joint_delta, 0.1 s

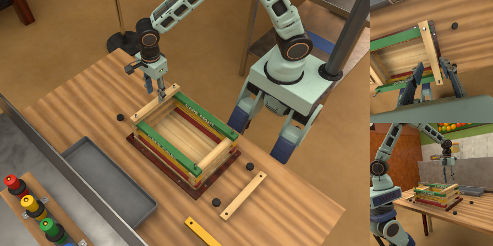R joints 42 28 7 100 -4 52 -33, 426 -294 209, 0 1 -100, -1 -100 -1, 52. Torso joints 402. Base. Camera 940 347 1154, -42 -40 -81, -68 73 -1

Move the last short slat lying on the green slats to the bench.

R502502499499500495497500 B500500500
